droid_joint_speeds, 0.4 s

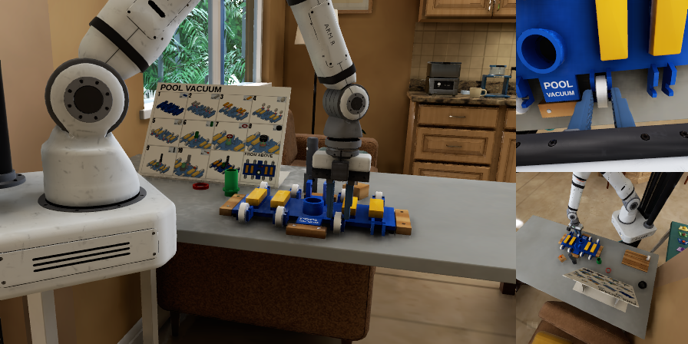R joints 8 36 118 0 26 -54, 521 -61 866, 0 0 -100, 72 -69 0, 23. Torso joints 534. Base. Camera -60 -752 1169, 48 84 -24, 87 -49 2

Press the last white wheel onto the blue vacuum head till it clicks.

[-0.25, -0.32, 0.28, 0.00, 0.04, 0.25, 0.69, -0.001, 0.000, 0.000, 0.000]
